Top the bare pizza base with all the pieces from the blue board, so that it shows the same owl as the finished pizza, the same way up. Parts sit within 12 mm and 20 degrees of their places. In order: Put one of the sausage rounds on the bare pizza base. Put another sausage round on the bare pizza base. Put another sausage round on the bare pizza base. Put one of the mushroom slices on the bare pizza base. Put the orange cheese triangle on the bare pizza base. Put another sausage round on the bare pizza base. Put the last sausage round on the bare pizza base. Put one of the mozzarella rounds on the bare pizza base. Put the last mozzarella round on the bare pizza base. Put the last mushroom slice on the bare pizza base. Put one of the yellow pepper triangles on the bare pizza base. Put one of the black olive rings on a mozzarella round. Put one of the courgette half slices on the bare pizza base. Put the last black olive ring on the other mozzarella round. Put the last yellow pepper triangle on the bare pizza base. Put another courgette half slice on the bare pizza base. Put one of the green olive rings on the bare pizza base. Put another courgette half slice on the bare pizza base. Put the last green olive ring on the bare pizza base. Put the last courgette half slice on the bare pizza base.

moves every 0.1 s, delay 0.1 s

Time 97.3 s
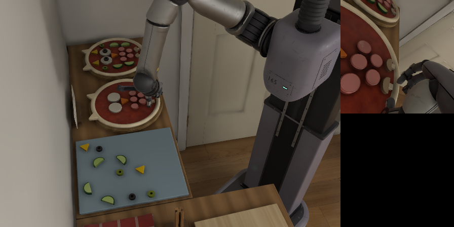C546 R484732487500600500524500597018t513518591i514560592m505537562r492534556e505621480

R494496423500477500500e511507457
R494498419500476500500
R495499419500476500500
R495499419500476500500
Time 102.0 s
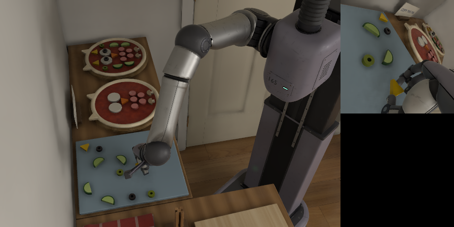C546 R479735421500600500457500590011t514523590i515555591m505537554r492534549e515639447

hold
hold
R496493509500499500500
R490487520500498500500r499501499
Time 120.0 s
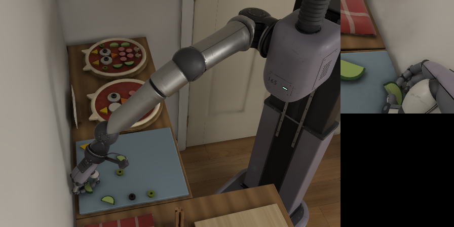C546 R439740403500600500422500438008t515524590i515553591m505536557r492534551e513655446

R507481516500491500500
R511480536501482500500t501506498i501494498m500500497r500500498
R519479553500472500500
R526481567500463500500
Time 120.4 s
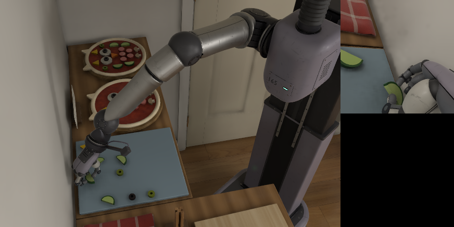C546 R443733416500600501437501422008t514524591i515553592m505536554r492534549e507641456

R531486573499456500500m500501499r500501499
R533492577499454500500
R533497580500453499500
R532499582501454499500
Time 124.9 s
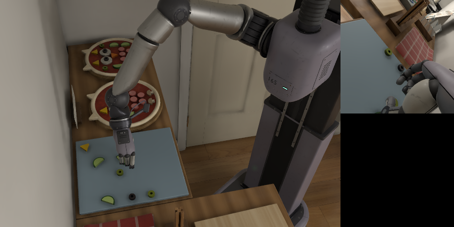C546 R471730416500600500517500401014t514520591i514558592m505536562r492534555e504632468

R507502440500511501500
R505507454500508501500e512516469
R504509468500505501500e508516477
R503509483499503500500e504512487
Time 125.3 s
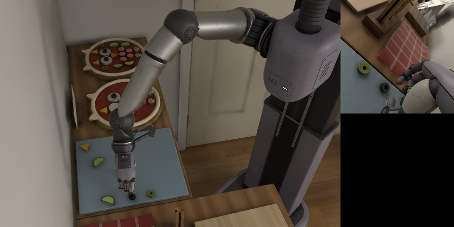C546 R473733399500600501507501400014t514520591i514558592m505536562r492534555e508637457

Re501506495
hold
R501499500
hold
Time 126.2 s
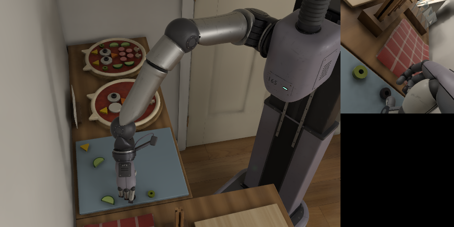C546 R473738397500600500505500400014t514520591i514558592m505536562r492534555e507641455

R501513500500500501500
R501509500
R501505500
hold
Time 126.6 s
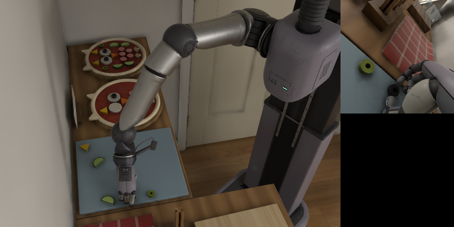C546 R473741397500600500505500400014t514520591i514558592m505536562r492534555e506644455

hold
hold
Rt501505500i501495500
hold
Ri501495500
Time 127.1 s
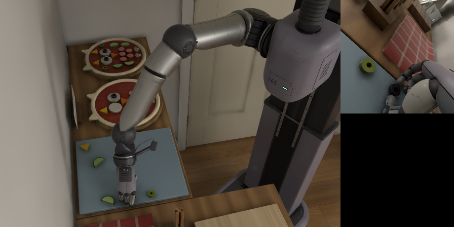C546 R473741397500600500505500400010t514523591i515555592m505536562r492534555e506644455

Rt500501500
Rt500499499i500498499
Rt500502498i500496498m500500498r500500498
Rt500504498i500496498m500500497
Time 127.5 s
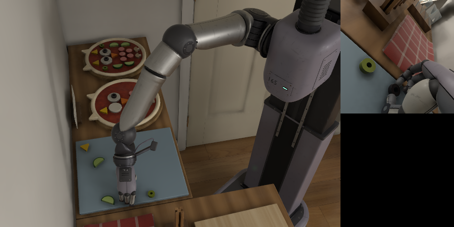C546 R473741397500600500505500400008t514524590i515553591m505536561r492534554e506644455

Rt500505498i501495498r500500497
R502498500t501505499m500500497
R502496500r500500498
R501492500i501495499m500500497r500500498
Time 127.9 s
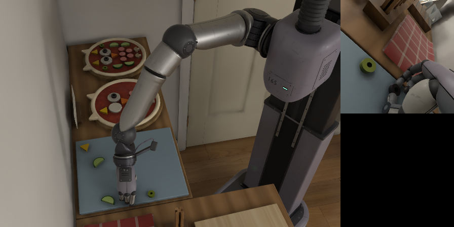C546 R473741397500600500505500400006t515525590i515552591m505536558r492534551e506644455

R501488500t500505498r500500498
R500485506i501494498m500500497r500500498
R498481516
R493480534t500505499m500500498r500501498
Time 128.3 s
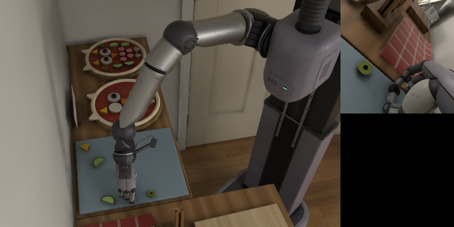C546 R472737399500600500505500400006t515525590i515551592m505536555r492534549e506640457

R489478553
R486481569e489473544
R484487578m500501499r499501499
R483493582
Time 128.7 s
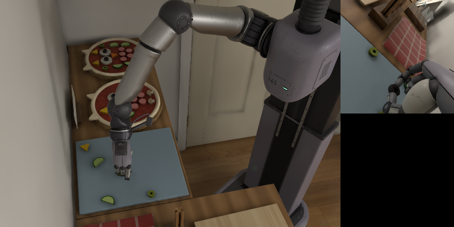C546 R466731423499600499505499400006t515526590i515551591m505537553r491535548e503631471

R483497583
R483499584
R483499584e495498544
R483499583
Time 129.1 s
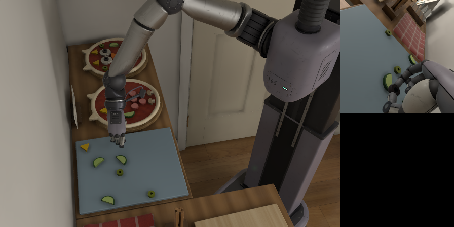C546 R460730451499600499505499400006t515526590i515551591m505537553r491535547e500629489

R483499583
R483499579
R485500572
R488501559e497511522
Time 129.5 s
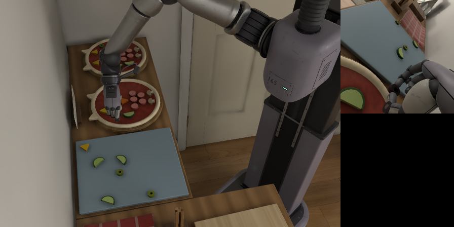C546 R455730474499600499505499400006t515526590i515551591m505537553r491535547e499631502

R492504543e497511514
R495507526e496512508
R498510512501500500500
R499511504
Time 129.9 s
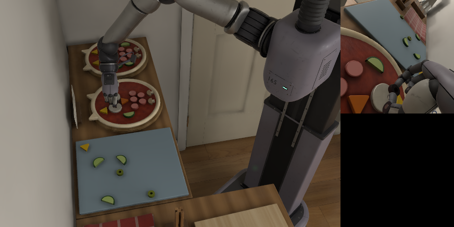C546 R452733486500600500505500400006t515526590i515551591m505537553r491535547e498634506

R501512501
R501510500
R501508499
R501505499
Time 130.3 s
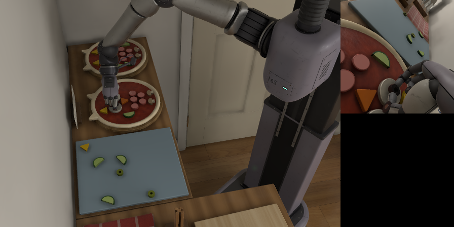C546 R452736486500600500505500400006t515526590i515551591m505537553r491535547e497637506

hold
hold
hold
Rt501504499i501496498r500501500
Rt500501499i500499499r500501500
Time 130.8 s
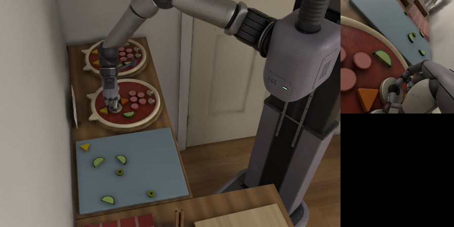C546 R452737486500600500505500400006t515526590i516551592m505537553r491536547e497638506

Rt500499500i500501500r500499500
Rt500498500i500502500r500499500
Rt500496501i500503500
Rt499495501i499504500
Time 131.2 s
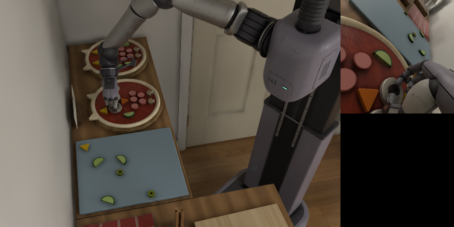C546 R452737486500600500505500400009t515523591i516553592m505537553r491535547e497638506

Rt499496500i499505500m500499504r500499504
Rt500499499m500500505
R501498500m500500505r501499505
R501496500t500501500m500500505r501500505
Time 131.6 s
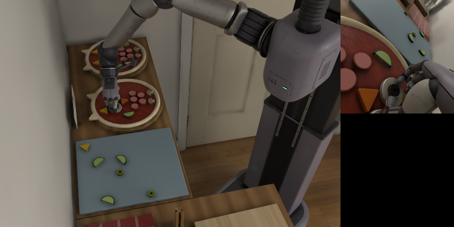C546 R452737486500600500505500400015t514520590i515558592m505537558r492534552e497638506

R501494500m500500504
R501490499m500500503r500500502
R500486498500501500500
R496483489500505500500
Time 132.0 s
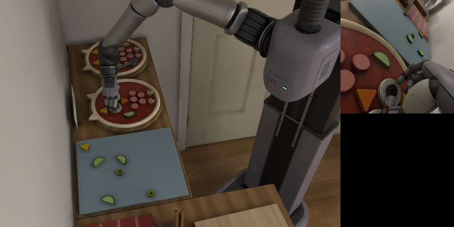C546 R452734486500600500505500400014t514521591i515558592m505537562r492534555e497636506

R491484478500510500500
R482488460500518500500
R475494444500526500500
R469498433500532500500e497502460
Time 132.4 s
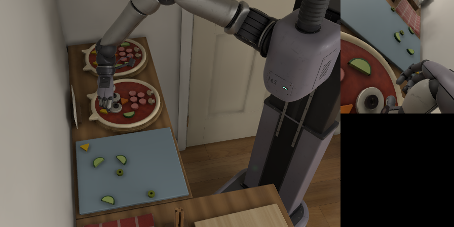C546 R445730473500600500483500401014t514521591i515558592m505537562r492534555e498633501

R467499428500534500500e497506453
R469500431500532501500e499508452
R472502438499529501500e500513454
R479507453499523501500
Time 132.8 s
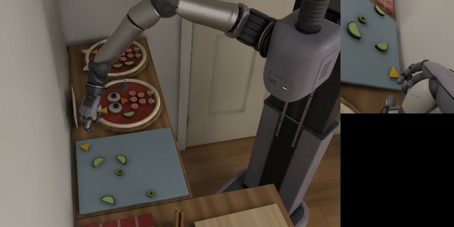C546 R435731450500600501449501414014t514521591i515558592m505537562r492534555e497635485

R486510467499516501500
R493509482500509501500
hold
R500501498
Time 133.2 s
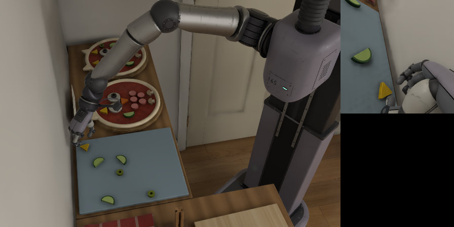C546 R432734444500600500440500420014t514521591i515558592m505537562r492534555e497640478

hold
hold
R501505500500499500500t500498500i499502500
R501511500
R501517500
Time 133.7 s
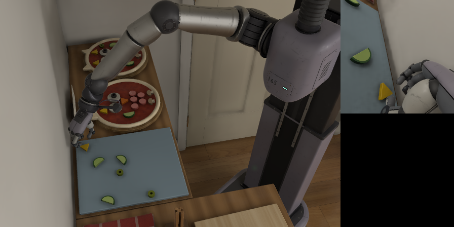C546 R432735444500600500440500420016t514520591i514559592m505537562r492534555e497641478

R501517500500499500500
R501514500
R501509499
hold
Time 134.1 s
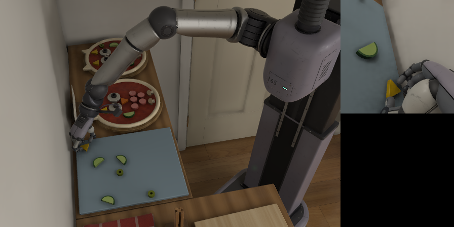C546 R432741444500600500441500419017t514519591i514560592m505537562r492534555e496646478

hold
hold
Rt500504500i500496500
Rt501505500i501495500
Ri501495500
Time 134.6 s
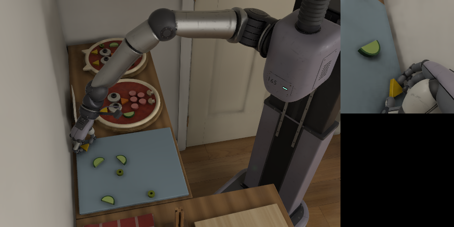C546 R432741444500600500441500419013t514521591i514558592m505537562r492534555e496646478

Rt500499500i500499500
Rt499501499i500497499m500500499
Rt500504498i501495497m500500497r500500497
hold
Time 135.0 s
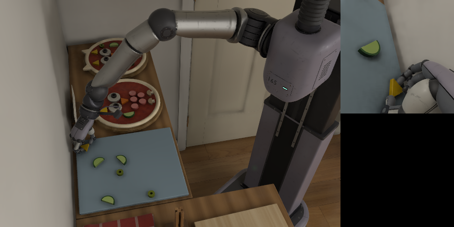C546 R432741444500600500441500419013t514521591i514556592m505537561r492534555e496646478

R501497500t501506498i501494498m500500497
R501495500m500500497r500500498
R501490500r500500498
R501487500m500500497r500500498
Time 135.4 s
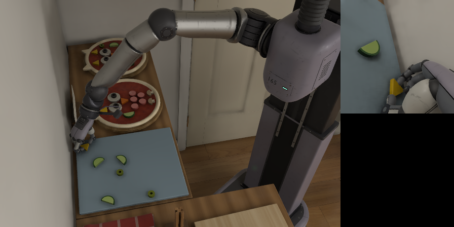C546 R432740444500600500441500419011t515523590i515555591m505537557r492534551e496645478

R501484500r500500498
R502485500
R502489500m500500498r500501498
hold
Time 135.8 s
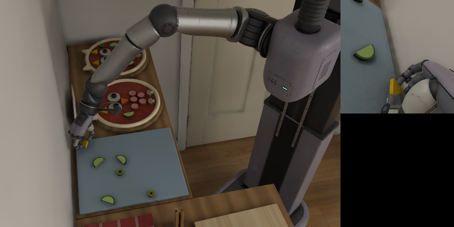C546 R432736444500600500441500419011t515523590i514555591m505537555r492534549e497642478

hold
Rm500501499r500501499
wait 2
R502492510500498500500
R504486522500496500500
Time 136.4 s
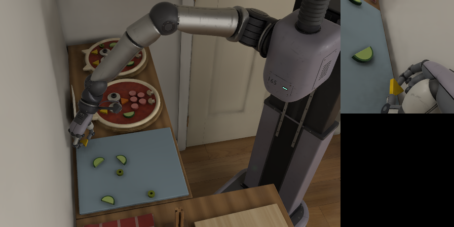C546 R432735444500600500441500419011t515523590i514555591m505538553r492536547e497641478

R506483542500493500500
R509486557499491500500e500484539
R511492570500489500500e500488545
R512496575500488500500e500494545
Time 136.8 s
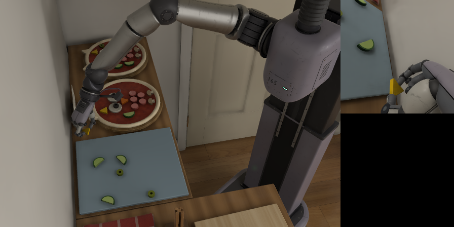C546 R434730461500600500449500414011t515523590i514555591m505538553r492536547e497635490

R512498577500487500500
R512500576500487500500
R511501570500488500500
R510503562501490500500
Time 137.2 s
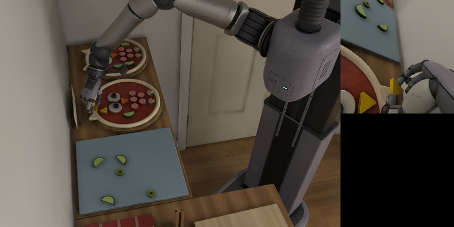C546 R437730484499600500461499408011t515523590i514555591m505538553r492536547e497636505

R507506547501492500500
R505511532
R503513517500497499500
R502514507
